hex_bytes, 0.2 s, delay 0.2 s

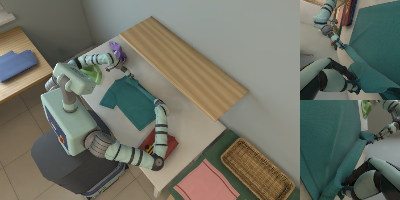R 85 1224 704, 47 79 40, -65 0 76, 0, tips 11 30 105, 18 39 105, 3 40 105. L -127 1175 903, 38 87 31, -69 5 72, 0, tips 14 -37 105, 19 -49 105, 3 -41 106. Base. Camera 1276, 0 86 51, 100 0 0

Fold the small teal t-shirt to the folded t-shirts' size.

79F7FA7F7800800800FE68008008008008008008008008007207F17CA7F28257EDFFF800800800800800800800800800800800800
